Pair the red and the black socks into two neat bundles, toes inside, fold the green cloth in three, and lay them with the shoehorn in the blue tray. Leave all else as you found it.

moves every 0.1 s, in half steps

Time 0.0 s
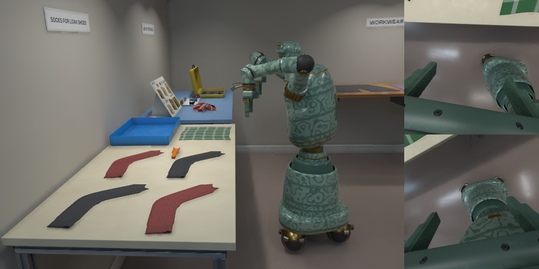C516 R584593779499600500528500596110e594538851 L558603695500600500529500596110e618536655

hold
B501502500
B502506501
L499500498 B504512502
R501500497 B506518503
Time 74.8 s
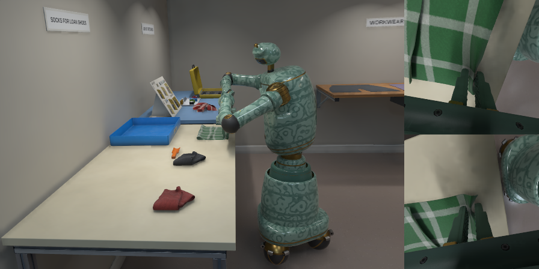C516 R533643783495600501599505487004e543573853 L528643725496600501599504487004e530605653

R484510503499500498494 L483516501499500498494
R482510503500500500495 L485518500499500498500
L487518499
hold
R494510502
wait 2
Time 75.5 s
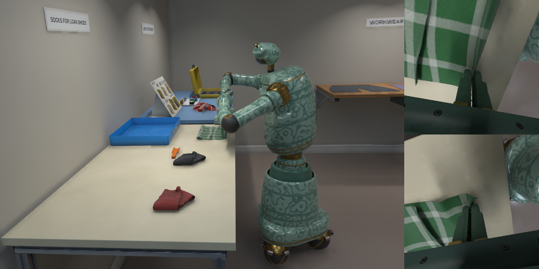C516 R531643784496600500599504487003e543573853 L526643725497600501599503487004e529605654

R492506501 L491514499
R476492504500500496500 L477500501499500498500e498506505
R458476504500500494500 L458482503500500496500
R448458507499500492500 L448462505499500492500
R447452507498500490500 L444450506498500490500
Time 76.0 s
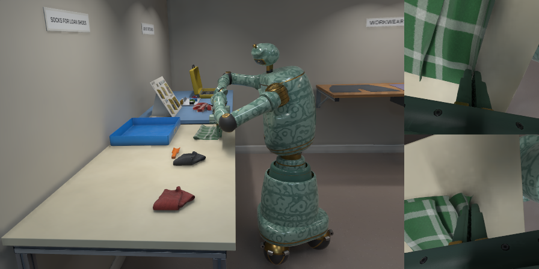C516 R523639785500600500599500487003e543570853 L518639726500600500599500487003e527602656

R440458506498500486500 L440456508499498487500
R435468506499500483500 L436466507499498483500
R433484506498500479500 L432484505498500479500
R434500508497500477500 L433500506499500477500
R436518507496500476500 L436516507498500475500
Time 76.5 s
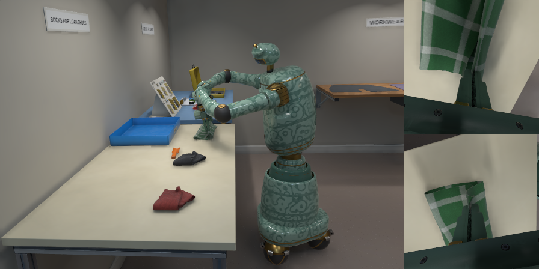C516 R506632787518598498597482487003e538567846 L501633728519598498597481487003e521593665

R440528508497500477500 L440528506497500477500
R451528508499500481500 L451528503497500484500
R463522505499500487513 L464522502497500488512
R475514502500500494500 L475514502498500494500
R482506503502500499516 L481506501499500498515
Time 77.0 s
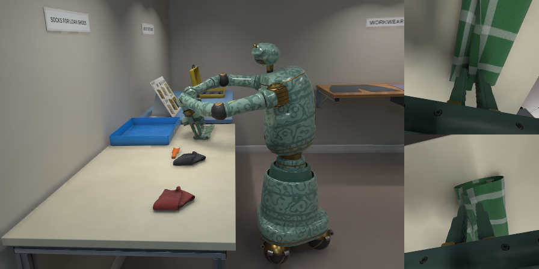C516 R494638789534594495593466488016e532572833 L489639729534594495593465488015e519593678

R484502503 L483502501
R484500503501500502500 L484500503502500504500
R479502502499500509500 L480500504500500511500
R475500502501500517506 L476500504501500519506
R471494503504500524500 L471494503502500525500
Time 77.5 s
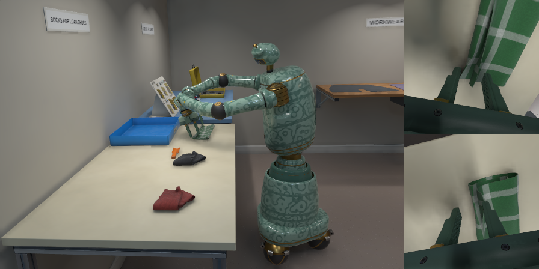C516 R489639789530595496594470488036e532572831 L484639730530595496594470487036e519594681

R471484503503500529504 L470484502503500529504
R481464501503500533500 L481464501503500533500
R499448498503500533506 L501448497503500533506
R536448492503498523500 L538448486503498523500
R570460486503496512505 L570462475502496510505
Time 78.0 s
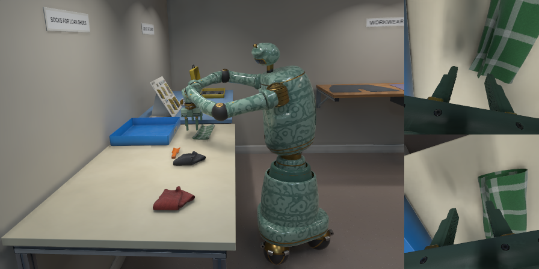C516 R485630790503600499599497487046e536564840 L480630730503600500599497487046e520593671

R582472483500496504500 L581474470501496502500
R581480486500496500500 L582482472499496498500
R569486488501496497500 L569486478499496498500
R553488491 L551490483
R530494494499498498500 L528494490500498496500e507498486
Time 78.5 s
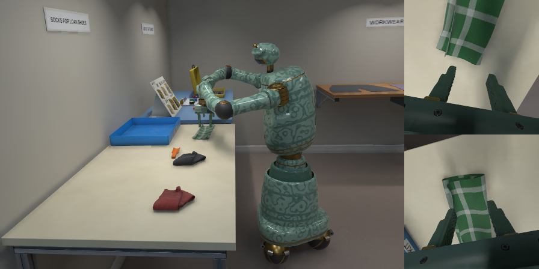C516 R505624785499600500600501491051e541560847 L500624723498600500600502491051e524587656

R512498497499498498503 L511498495500498496503
hold
hold
hold
hold
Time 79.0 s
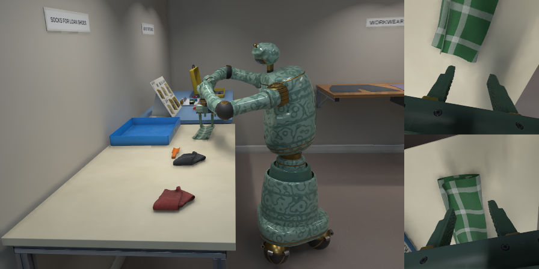C516 R507624785500600500600500492054e541560848 L501624722500600500600500492054e524588655

R503520503501502502500 L501518513499502503500
R507542506500504504500 L502540525500504504500
R508558508500504504500 L503556533500504506500
R507562506500504506500 L501560534500504506500
R508560503 L502560525500504504500
